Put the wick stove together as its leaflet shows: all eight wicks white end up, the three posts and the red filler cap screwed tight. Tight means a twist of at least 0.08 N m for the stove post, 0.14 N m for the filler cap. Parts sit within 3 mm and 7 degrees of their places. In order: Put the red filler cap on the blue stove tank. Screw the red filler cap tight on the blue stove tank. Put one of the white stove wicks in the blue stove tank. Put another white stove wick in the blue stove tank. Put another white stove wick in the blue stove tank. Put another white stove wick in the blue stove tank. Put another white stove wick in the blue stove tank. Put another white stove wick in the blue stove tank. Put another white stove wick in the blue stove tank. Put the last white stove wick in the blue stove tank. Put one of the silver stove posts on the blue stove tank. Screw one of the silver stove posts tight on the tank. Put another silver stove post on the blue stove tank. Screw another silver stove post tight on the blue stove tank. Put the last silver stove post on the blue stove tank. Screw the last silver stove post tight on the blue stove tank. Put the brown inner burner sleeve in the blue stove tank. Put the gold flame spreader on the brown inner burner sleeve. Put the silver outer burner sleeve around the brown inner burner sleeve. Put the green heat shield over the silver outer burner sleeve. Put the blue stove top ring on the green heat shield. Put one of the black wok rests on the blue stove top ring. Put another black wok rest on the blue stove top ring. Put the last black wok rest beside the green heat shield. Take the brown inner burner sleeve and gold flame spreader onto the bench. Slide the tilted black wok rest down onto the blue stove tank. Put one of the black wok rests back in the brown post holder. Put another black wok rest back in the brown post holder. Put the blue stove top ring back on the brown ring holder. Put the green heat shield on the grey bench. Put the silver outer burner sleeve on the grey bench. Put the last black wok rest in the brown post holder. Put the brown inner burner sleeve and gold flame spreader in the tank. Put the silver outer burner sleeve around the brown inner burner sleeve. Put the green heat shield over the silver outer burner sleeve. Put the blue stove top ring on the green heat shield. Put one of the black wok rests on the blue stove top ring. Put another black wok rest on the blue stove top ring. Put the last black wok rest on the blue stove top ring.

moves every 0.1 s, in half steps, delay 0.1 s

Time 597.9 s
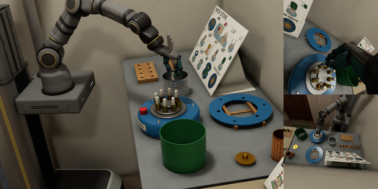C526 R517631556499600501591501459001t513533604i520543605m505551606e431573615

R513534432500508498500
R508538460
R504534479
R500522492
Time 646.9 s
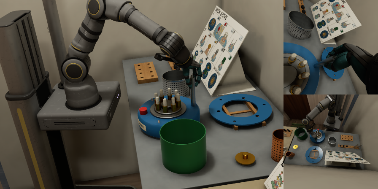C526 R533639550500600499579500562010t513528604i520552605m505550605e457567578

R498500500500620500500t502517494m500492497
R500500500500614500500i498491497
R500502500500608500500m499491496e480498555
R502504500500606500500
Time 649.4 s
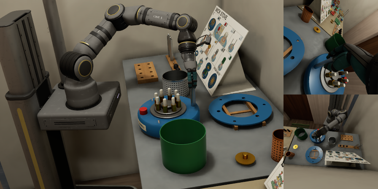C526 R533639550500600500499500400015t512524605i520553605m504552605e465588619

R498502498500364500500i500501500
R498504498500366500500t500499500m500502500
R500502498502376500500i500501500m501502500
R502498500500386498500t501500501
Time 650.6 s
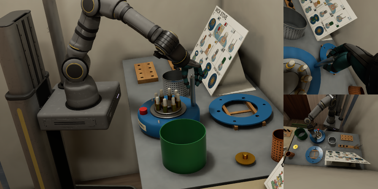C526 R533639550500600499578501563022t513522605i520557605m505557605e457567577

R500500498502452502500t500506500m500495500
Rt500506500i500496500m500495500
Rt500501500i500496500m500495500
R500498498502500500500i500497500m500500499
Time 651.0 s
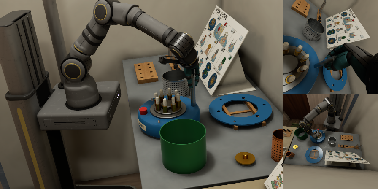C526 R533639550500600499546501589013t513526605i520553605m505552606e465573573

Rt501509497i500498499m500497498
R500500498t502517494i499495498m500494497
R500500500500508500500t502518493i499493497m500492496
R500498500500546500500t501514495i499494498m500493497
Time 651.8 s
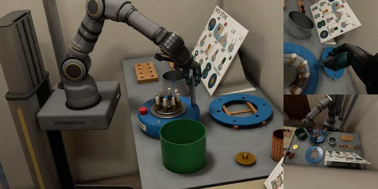C526 R533639549500600500579500561010t513528604i520552605m506551605e457567577

R498500500498620500500t502518493i498492497m499492496
R500500500498612500500t502519493e452484536
R502500500500604498500
R504500499500600498500e508510580
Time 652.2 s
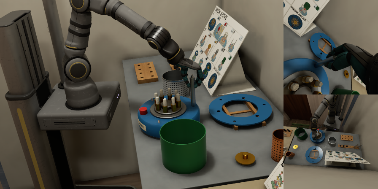C526 R533639550499600500600501491010t513529604i520552605m505551605e443561583

R504500497498608500500
R504498497498620500500
R504496497496632501500
R504496497496636499500
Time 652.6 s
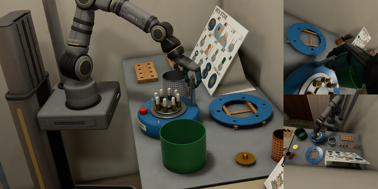C526 R533639550499600501573502432009t512529604i520552605m505550604e448566601

R504496497496636501500
R503496495498636500500
R503498495498636500500
R501498496498634502500
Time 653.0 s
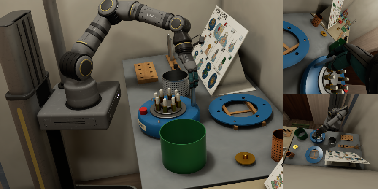C526 R533639550501600501500501400010t511528604i520552605m505550604e464586618

R499498496498600502500
Rt506519493m500491497
R497498496500518502500
Rt509519493
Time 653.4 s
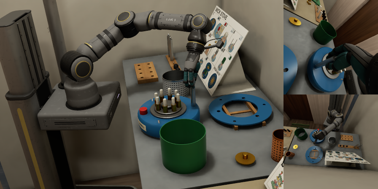C526 R533639550501600499441500419009t508529604i520551604m505551605e477597610

hold
Rt508516494i499494498m500493497
Rt503507498i499497499m500497499
R499498496500496500500t499500500i500501500m500501500
R499498496500462500500t499499500
R500498498500420500500t500499500i500502500m500502500e447464553
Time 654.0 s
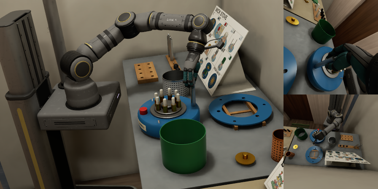C526 R533639550500600500440500420011t509527604i520551604m505551605e478597610

R500498498500388502500t501499500i500503500m500503500
R498498498500378502500t505503500i500501501m501500500
R498500498498406500500t504503500i500498501
R498500498498448500500t503503500m500499500
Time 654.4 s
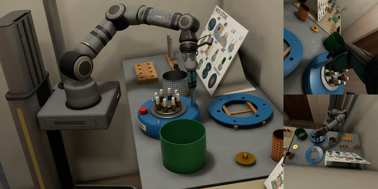C526 R533639550500600500492500400016t510525605i520554605m505553605e467588618

R500500498498482500500i500495500
Rt500504499i500499500m500499500
Rt501512496i499496498m500495498
R500500498502504500500t501517494i499494497m500493497
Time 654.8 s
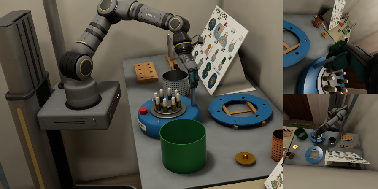C526 R533639550500600499515499401013t513525605i520551606m505552605e461583618

R502500498502536500500t501514496i499495498m500495498
R502498498500580500500t501514495i499494498m499495498
R502500498500616500500t502516495i498493498m499494498
R502500498500626500500t504518494i498492498m499493497
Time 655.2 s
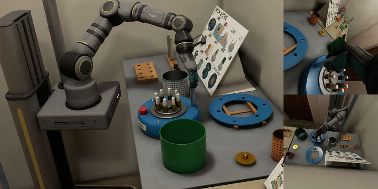C526 R533639550500600500497500400011t511527604i520551605m506551605e465587618

R499500496500596500500t506519493i498492497m500492496
R497500496500554500500t508519493
Rt510518493m500492496
Rt511518493
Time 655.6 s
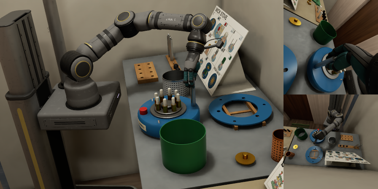C526 R533639550500600500441500419008t506529604i520550605m505551605e477597610

hold
Rt510516495i499493498m499493497
Rt504507498i499497499m500498499
R501498496500496500500t499500500i500499500m500501500
R501498496500462500500t499499500i500501500m501502501e479490529
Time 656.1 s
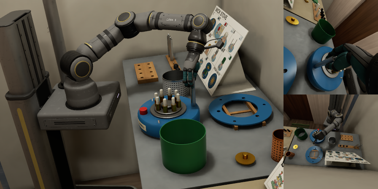C526 R533639550500600500439500420009t508529604i520551605m505549604e478597610

R502498498500420500500t500499500i500502500m500503501
R500500498500388500500t501499500m500503500
R498500500500378500500t507502500i500499500m500501500
R498500498498408500500t506501500i500496500
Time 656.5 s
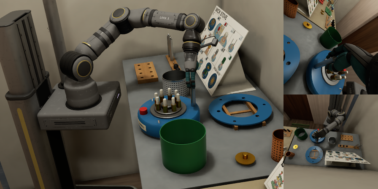C526 R533639550500600500473501404014t507526604i520552605m505553605e470592616

R500500498498448500500m500501500
R502500498498482500500t502504500i499500500m500499500
Rt501511497i499497499m500496499
Rt502519494i499494497m499493497
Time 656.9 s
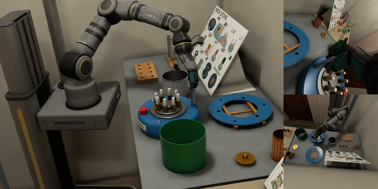C526 R533639550500600500515500401014t512525605i520551605m505553605e461583618

R500500498500504500500t502520493i499492497m499493497
R502500498502536500500i498491497m500493497
R501498496502580500500i498491497m500494498
R501500496500616500500
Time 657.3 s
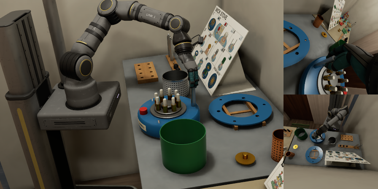C526 R533639550500600500511500401010t511528604i520551605m505550604e462584618

R499500496500628500500
R497500496498596500500
R498500498500554502500
Rt510517494
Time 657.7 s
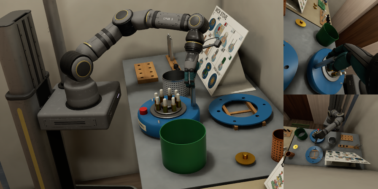C526 R533639550500600500446500416008t505529603i520549605m505550604e476596611

hold
R500498498
Rt510514496i498494498
Rt504506499i499497499m500498499
R500496498t500499500i500501500m500501500
Rt500499500
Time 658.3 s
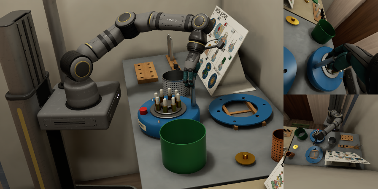C526 R533639550500600500440500420007t505530603i520550605m505550604e478597609

Rt500499500i500502500m500502500
Rt501498500i500502500m500502500
Rt501495500i500504500m500505500
Rt505491500i500507500m500506500
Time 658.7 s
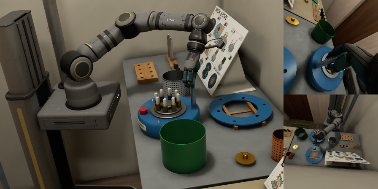C526 R533639550500600500439500420013t504527603i520553605m505553604e478597609

Rt506493501
Rt506496501m500503501
Rt504499501
hold
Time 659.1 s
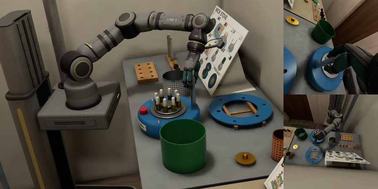C526 R533639550500600500439500420026t511520604i520559605m505559605e478597609

R500498498t502500500
R500486498
R500468498
R500446498
R500430498t500498500i500501500m500502500
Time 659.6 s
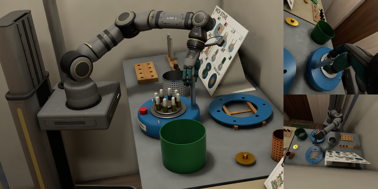C526 R533635550500600500439500420026t513520604i520559605m505559605e478596609

R499428506500496500500e494482491
R498436519500490500500e487482505
R498460539500480500500e475484527
R497482558500470500500e459482549
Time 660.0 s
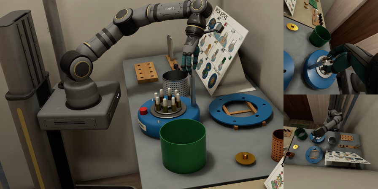C526 R533624552500600500442500418029t512518604i520560605m505561605e477593607

R495500580500458500500e444482568
R495506597500448500500e430480577
R492508616500438500500e413480578
R491510630500432500500e402480572
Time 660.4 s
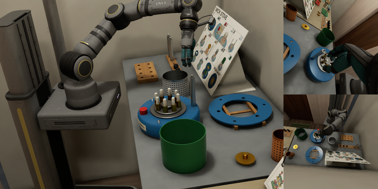C526 R532623566500600500466500406030t512518604i520560605m505561605e468589617

R489510641500426500500e394480564
R490512647500422500500
R489512651500420502500
R489512651500420502500
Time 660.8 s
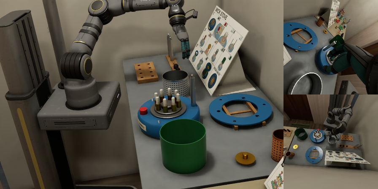C526 R530625591501600499511499401030t512518604i520560605m505561605e450586629

R489510651502420502500
R489510651502420500500
R489512651502420500500
R489512651500420500500
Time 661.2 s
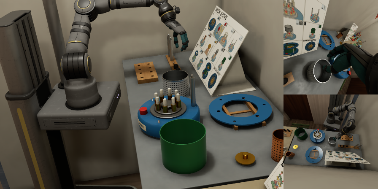C526 R528627619500600500557500418030t512518604i520560605m505561605e434582632

R489512651500420500500e464490495
R489510651502418500500e476490492
R487510651502418502500
R487510649502420502500
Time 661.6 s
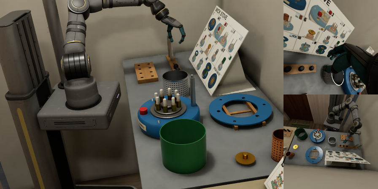C526 R526630646500600499589499455030t512518604i520560605m505561605e427581631

R488510647502422500500
R489510641502424500500
R491508628502430500500
R492508614502438502500
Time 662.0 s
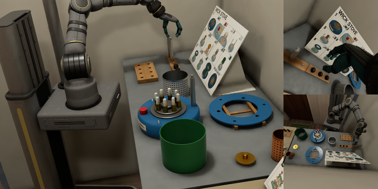C526 R523632672500600499600500501030t512518604i520560605m505561605e429579630

R494508595502448500500
R495512578502456502500
R498514553502470500500
R500518533502482502500
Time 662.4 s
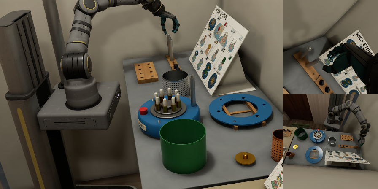C526 R522634689500600499595500532030t512518604i520560605m505561605e435581631

R501516514502490500500
R501510506
R502504500
hold
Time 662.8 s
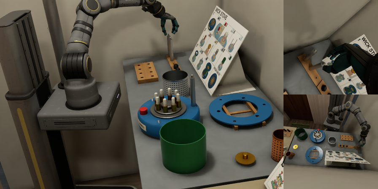C526 R522636693500600500592500539030t512518604i520560605m505561605e437582631

hold
R502500498
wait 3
R502512498
R502526498
R502544498
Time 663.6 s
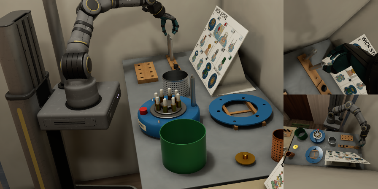C526 R522637693500600500592500538030t512518604i520560605m505561605e437583631

R502552498e498516513
R502554498e499516515
R502550498t500503500i500498500m500497500e498516513
R501540496502500502500t500505500i500496500m500495500e502510508
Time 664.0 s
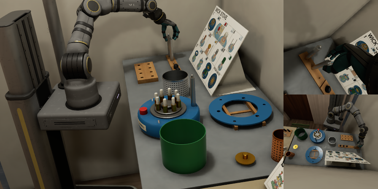C526 R522645693500600500592500538030t512518604i520560605m505561605e437585633

R501530496t500505500m500495500
R501516496t500505500i500496500m500494500
Rt500504500i500496500m500494500
Rt500504500i500496500m500494500
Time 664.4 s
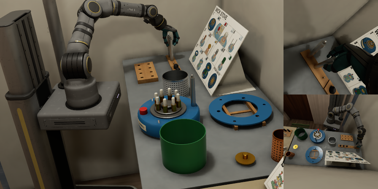C526 R522651693500600501592500538020t513523604i520556605m505555606e437586634

Rt500504500i500496500m500494499
Rt500499500i500496500m500499499
Ri500496500
Ri500496500
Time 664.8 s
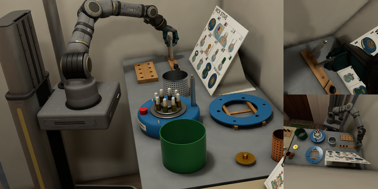C526 R522652692500600501592500538013t513525605i520551605m505551606e437586634

Ri500496500
Ri499495500
R500496498t500504499i499500500
R500484498t501508498i499499499m500498499
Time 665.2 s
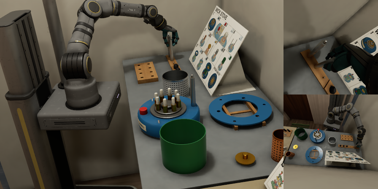C526 R522652693500600501592500538013t513523605i521548606m505551605e437586634

R502468498
R503450493t501508499i499497499m500497499
R505440483500498500500t500508498i499496498m500496498
R510448459500496500500t500509498i499495498m500495498
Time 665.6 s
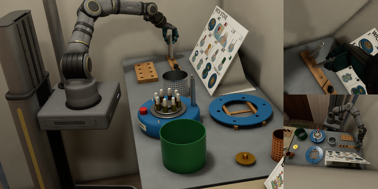C526 R522647692500600501592500538011t513526604i520549605m505551605e437585633

R517462431500492500500t500510497i499494498m500494498
R524472406500490500500t501511496
R527474389500488500500t501512496
R529472370500488500500m499494497
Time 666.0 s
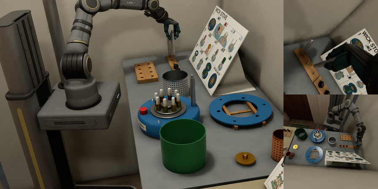C526 R525640682500600501591500542010t513526604i520548605m506551605e437577627

R529470356498486500500m499493497
R524468344498486500500e508448407
R518468342498484502500e502456406
R512470341500484502500
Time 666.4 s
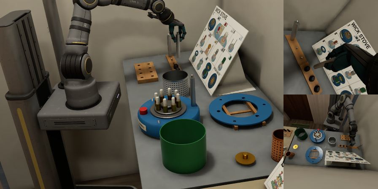C526 R530635658500600500587500549010t513527604i520548605m505551605e439567611

R505470340500484502500
R497470340500486500500
R489470339500486500500
R479472341498486500500
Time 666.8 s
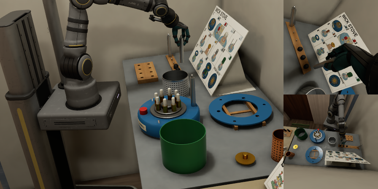C526 R531630630500600501582500557010t513527604i520548605m505551605e438561594

R471474341498486500500
R465474342498486500500
R461476343500486502500
R461476343498486502500
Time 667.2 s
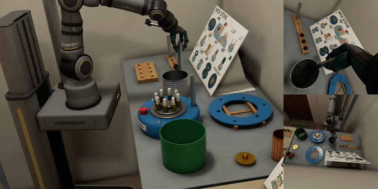C526 R526625603501600500577499564010t513527604i520548605m505551605e432559581

R461478343498486502500
R459478343498486502500
R455480344498488502500
R449484345498488502500e558506535
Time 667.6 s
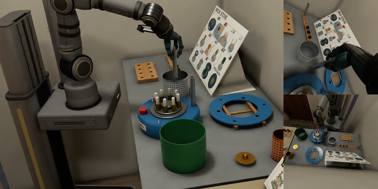C526 R519621575500600501571499571010t513527604i520548605m505551605e429559576

R446490348498488502500
R444494358498488500500t500511497
R446502368498490500500
R449518386500490502500
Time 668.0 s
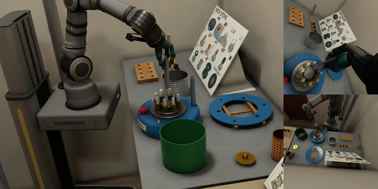C526 R509619548500600500565499576010t513527604i520548605m505551605e441560582

R457536405500492502500
R468550429500494502500
R478556451
R486550472498498502500e534518485
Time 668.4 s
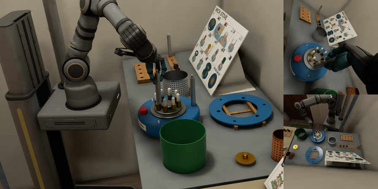C526 R501624531500600501561499579010t512526604i520547605m505551605e454565577

R493540485e523514493
R496524493e514508499
R499512496
R500504498
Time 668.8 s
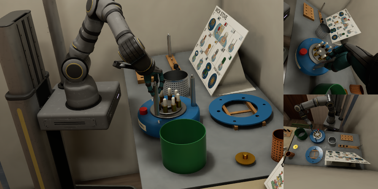C526 R499632527500600501561500579010t512526604i520547605m505551605e458568575

R500502500
hold
hold
hold
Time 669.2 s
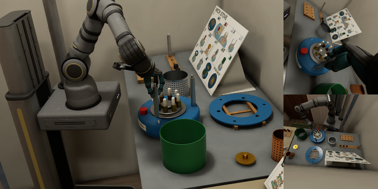C526 R499632527499600500561500579010t512526604i520547605m505551605e459568574

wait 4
R502500500
hold
hold
R500500500
hold
hold
R504498497
R507496493
R509496492
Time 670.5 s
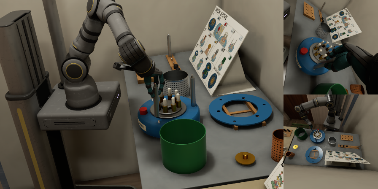C526 R500632526499600500561500579010t512526604i520547605m505551605e459568574

hold
R504498497
hold
hold
hold
